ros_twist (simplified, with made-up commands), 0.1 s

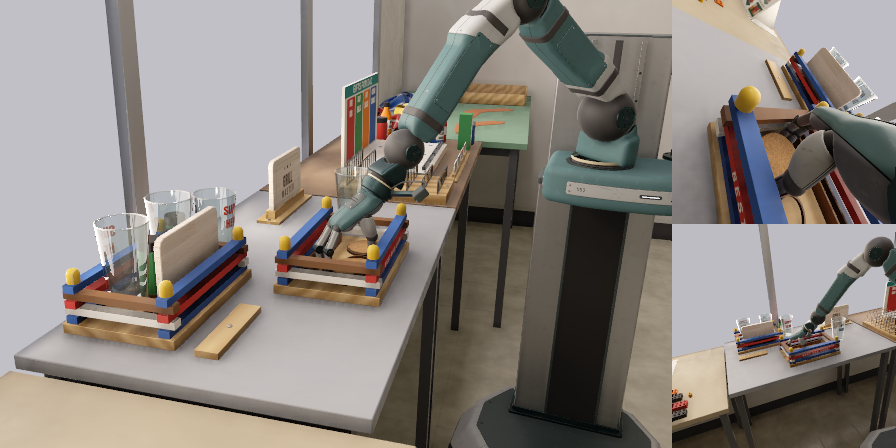R 505 -404 846, 1 0 -100, 71 -70 1, 73, tips 15 3 124, 24 90 125, 6 91 126. Base. Camera 1570 16 1312, -87 -37 -32, -39 92 1

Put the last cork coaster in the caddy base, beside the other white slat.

twist: {linear: {x: -0.001, y: 0.002, z: -0.020}, angular: {x: 0.00, y: 0.00, z: 0.00}}
gripper: {position: 0.058}
thumb: {thumb_x: 0.009, thumb_y: -0.020, thumb_z: -0.002}
index: {index_x: 0.000, index_y: 0.000, index_z: 0.000}
middle: {middle_x: 0.000, middle_y: 0.000, middle_z: 0.000}
cmd_vel: {linear: {x: 0.000, y: 0.000}, angular: {z: 0.00}}
